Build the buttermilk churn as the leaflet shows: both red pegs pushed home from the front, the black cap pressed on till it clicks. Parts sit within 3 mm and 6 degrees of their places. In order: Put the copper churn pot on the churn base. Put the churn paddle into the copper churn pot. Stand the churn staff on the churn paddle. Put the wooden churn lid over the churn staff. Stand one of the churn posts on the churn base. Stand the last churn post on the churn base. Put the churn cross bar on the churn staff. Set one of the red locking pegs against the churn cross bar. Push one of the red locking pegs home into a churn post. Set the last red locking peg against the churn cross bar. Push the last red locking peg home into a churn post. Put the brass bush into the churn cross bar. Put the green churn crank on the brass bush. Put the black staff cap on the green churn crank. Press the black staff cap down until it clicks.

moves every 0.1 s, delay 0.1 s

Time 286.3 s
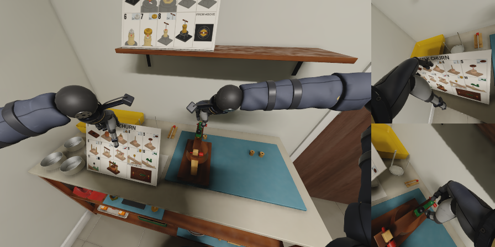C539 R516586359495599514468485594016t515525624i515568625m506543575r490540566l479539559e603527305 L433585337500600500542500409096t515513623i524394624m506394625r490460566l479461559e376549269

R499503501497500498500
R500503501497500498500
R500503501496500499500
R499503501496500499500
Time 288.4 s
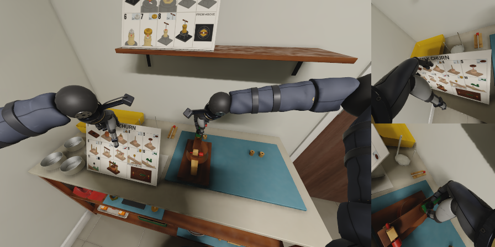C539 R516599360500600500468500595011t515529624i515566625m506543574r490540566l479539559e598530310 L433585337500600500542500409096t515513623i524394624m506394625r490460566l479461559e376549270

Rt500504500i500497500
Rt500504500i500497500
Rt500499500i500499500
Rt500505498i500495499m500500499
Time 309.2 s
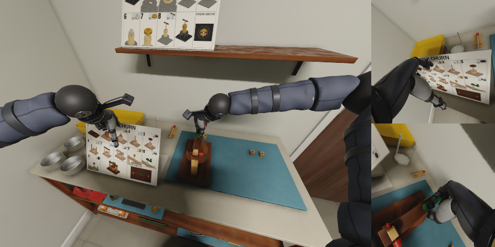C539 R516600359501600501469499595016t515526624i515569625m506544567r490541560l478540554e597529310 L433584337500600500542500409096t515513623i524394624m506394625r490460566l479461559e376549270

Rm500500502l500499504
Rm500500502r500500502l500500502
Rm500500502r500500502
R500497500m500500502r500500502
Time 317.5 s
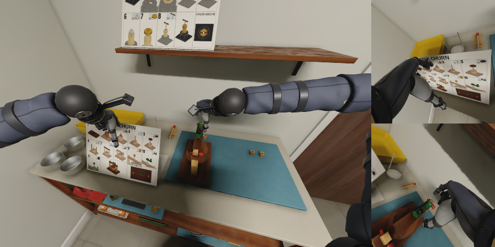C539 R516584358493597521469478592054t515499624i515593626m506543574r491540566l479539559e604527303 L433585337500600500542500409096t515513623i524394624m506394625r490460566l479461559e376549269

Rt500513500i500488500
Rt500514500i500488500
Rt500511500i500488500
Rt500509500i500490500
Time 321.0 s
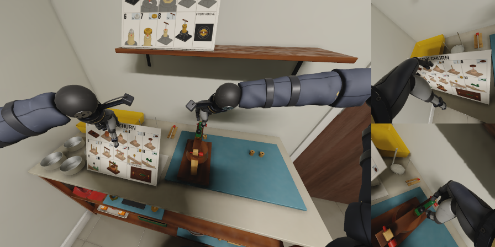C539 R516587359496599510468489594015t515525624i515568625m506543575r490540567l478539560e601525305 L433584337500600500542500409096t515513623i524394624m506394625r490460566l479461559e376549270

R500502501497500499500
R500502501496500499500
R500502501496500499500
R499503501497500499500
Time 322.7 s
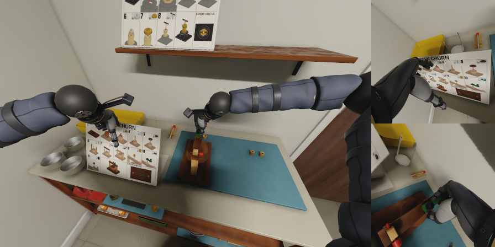C539 R516599359500600500468500595015t515525624i515568625m506543575r490540567l478539560e597528309 L433584337500600500542500409096t515513623i524394624m506394625r490460566l479461559e376549270

Ri500496500
Rt500503500i500495500
Rt500503500
Ri500495500
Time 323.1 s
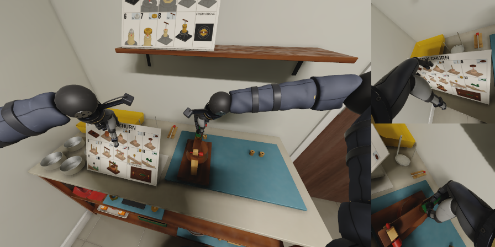C539 R516599359500600500468500595009t515529624i515564625m506543575r490540567l478539560e597528309 L433584337500600500542500409096t515513623i524394624m506394625r490460566l479461559e376549270

Rr500500499
Rt501508498i502491497m500500498r500500497l501500498
Rt502515495i503486494m500500497l501500497
Rt502517495i503485494m500500497r500500497
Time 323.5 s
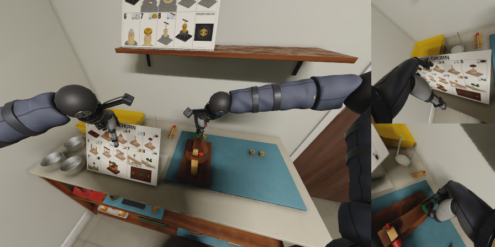C539 R516599360500600500468500595007t515530624i515561626m506543575r490540566l478539560e597528309 L433584337500600500542500409096t515513623i524394624m506394625r490460566l479461559e376549270

Rt502517495i502485495m500500497r500500497l501500497
Rm500500497r500500497
Rm500500497r500500497l501500498
Ri502484494m500500497r500500497l500500498
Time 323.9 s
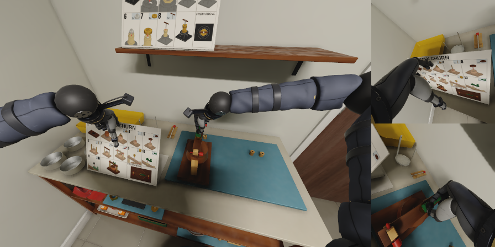C539 R516599360500600500468500595005t515531624i516560625m506544570r490540562l479539556e597528309 L433584337500600500542500409096t515513623i524394624m506394625r490460566l479461559e376549270

R500499499
Rm500500497r500501497l500500498
R500499500
Rm500500497r499501498l500501498
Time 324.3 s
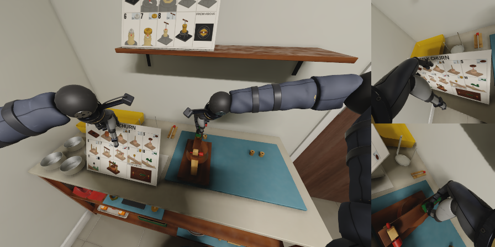C539 R516599359500600500468500595005t515531624i516560625m507544567r491540559l479539553e597528309 L433584337500600500542500409096t515513623i524394624m506394625r490460566l479461559e376549270

hold
hold
R500501500m500501498r500502499l500501499
R500501500499500499500
R501502500
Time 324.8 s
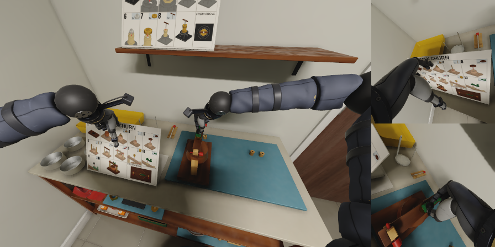C539 R516599359500600500468500595006t515531624i516560625m507544564r490541556l479540551e597528309 L433584337500600500542500409096t515513623i524394624m506394625r490460566l479461559e376549270

hold
R500502500499500500500
R500501500
hold
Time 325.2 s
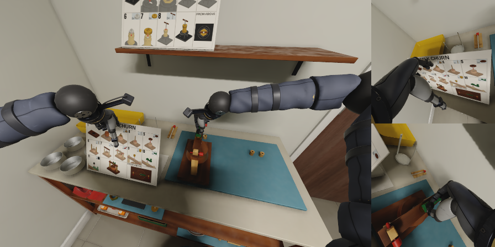C539 R516599360501600499468501595006t515531624i516560625m507545563r490543556l478541551e597528309 L433584337500600500542500409096t515513623i524394624m506394625r490460566l479461559e376549270

hold
Rt501511497i502490497l500501500
Rt500503499i500498499l500501500
Rt500499500i500501500l500499500
Rt500497500i500502500l500499500
Rt500496500i500503500
Rt500495500i500505500m500500501r500499501l501500501
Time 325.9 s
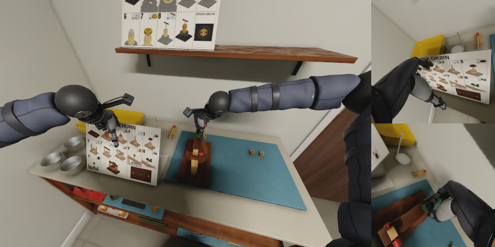C539 R516599360501600498468502595009t515529624i515562625m507545563r490543556l478541551e597528309 L433584337500600500542500409096t515513623i524394624m506394625r490460566l479461559e376549270

Rt500497500i499505500m500499505r500498504l501500503
Rm500499506l501499503
Ri500502500m500500506r500499507l500499505
Rm500498504
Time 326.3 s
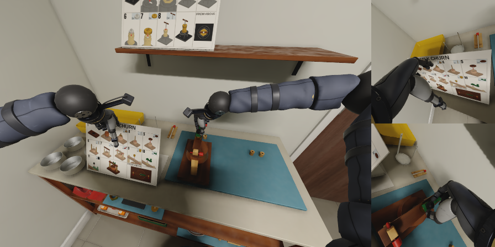C539 R516599360501600498468502595015t515525624i515568625m507544567r490541559l478540553e597528309 L433584337500600500542500409096t515513623i524394624m506394625r490460566l479461559e376549270

Rm500499504r500500504
Rr500500502l500500502
R500497500m500500502r500500502
R500490499m499501502l501500502
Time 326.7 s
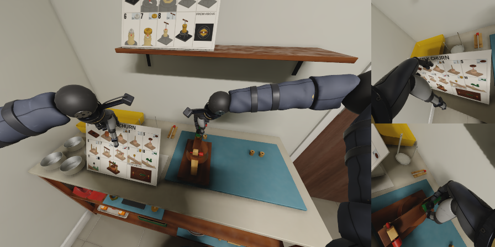C539 R516599360501600498468502595015t515525624i515569625m507542572r490540565l478540557e597528309 L433584337500600500542500409096t515513623i524394624m506394625r490460566l479461559e376549270

R500484499502500500500
R501486498506500502500
R501491497509500503500
R502495496511500504500e510502494
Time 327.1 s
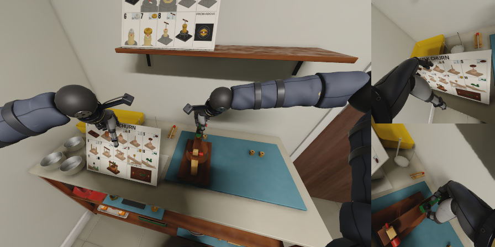C539 R516595359500600501468499595016t515525624i515569625m506543573r490540566l479539559e599527308 L433584337500600500542500409096t515513623i524394624m506394625r490460566l479461559e376549269

R502497496512500504500e510502494
R502498497510500503500
R501498498507500502500
hold
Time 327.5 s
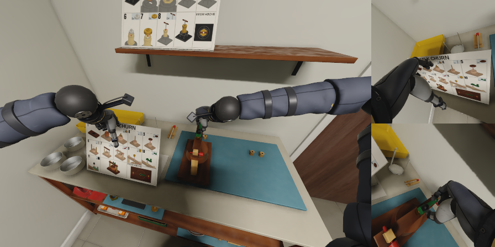C539 R516592359494598519469480593016t515525624i515569625m506543574r490540566l479540559e603528305 L433585337500600500542500409096t515513623i524394624m506394625r490460566l479461559e376549270

hold
hold
Rt508503501i500504501m500500502
Rt533519496i499528499m499503521r500497508l500499503
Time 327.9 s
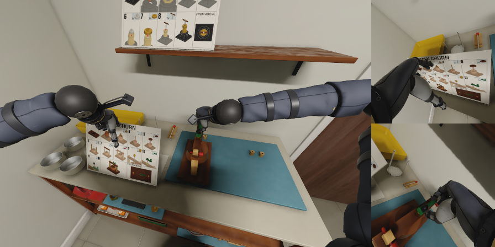C539 R516592358493597521469478592016t515525624i515569625m506543574r490540566l479540559e603529305 L433585337500600500542500409096t515513623i524394624m506394625r490460566l479461559e376549269

Rt549538482i503550490m498538549r497515541l498502522
Rt542554465i509561475m498591538r493562552l491528542
Rt513558456i509545474m499600507r493597525l483573529
Rt491544466i508522483r496582494l483576505
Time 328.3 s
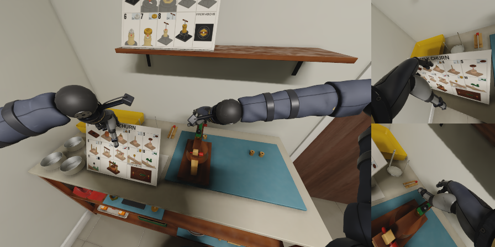C539 R516592358493597521469478592032t570570600i521628611m504606627r485576619l476553595e603529305 L433585337500600500542500409096t515513623i524394624m506394625r490460566l479461559e376549270

Rt492521481i504508492m501523485r499541482
Rt493506496i500497503m500501498l499512492
Rt497491507i493472522m499469516r500488508l500500499
Rt491477514i491439530m500424511r503444516l502477512
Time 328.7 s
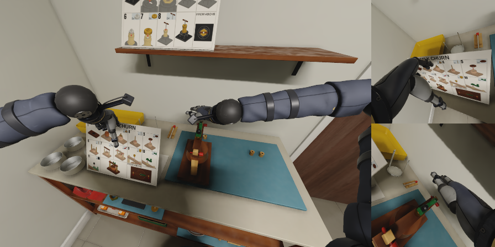C539 R516592358493597521469478592025t560601575i525639602m504645610r483638604l462616591e603529305 L433585337500600500542500409096t515513623i524394624m506394625r490460566l479461559e376549270

Rt482463512i493421520m502406473r506410488l510437503
Rt470456500i498440505m503433455r506423455l515427475
Rt472464494i501464496m502474461r504461453l511452459
Rt482481495l507485469
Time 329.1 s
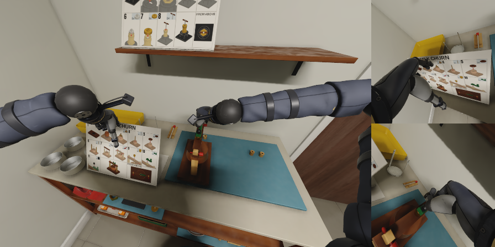C539 R516592358493597521469478592000t535560586i517555627m506545586r489542584l473543583e603529305 L433585337500600500542500409096t515513623i524394624m506394625r490460566l479461559e376549269

Rt491491496m500499493r501499493l503499487
Rt497498497m500500495r500500495l501500495
R500502500t498499499m500500497r500501495
R500504500t499499498
